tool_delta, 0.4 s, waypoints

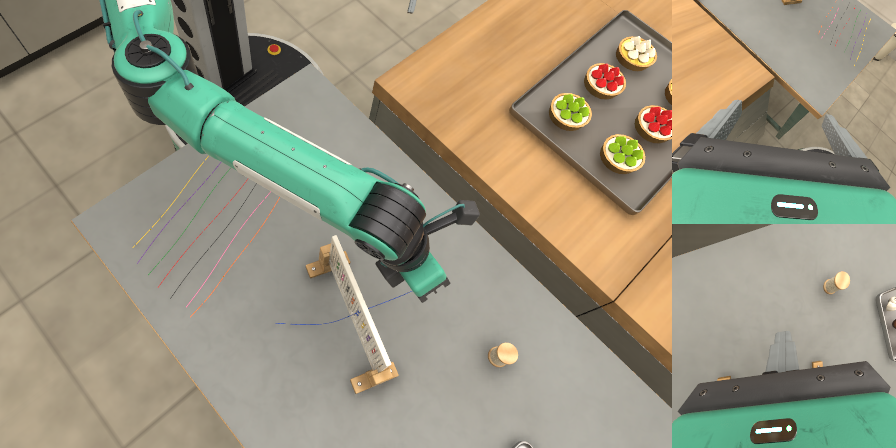R 188 715 210, 43 90 -8, 43 -28 -86, 0. L 134 693 757, -17 65 -74, -98 -4 19, 110. Camera 828, 6 92 39, 100 -7 0

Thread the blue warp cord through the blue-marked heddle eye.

R510501503499506499512 L500500500500500500500
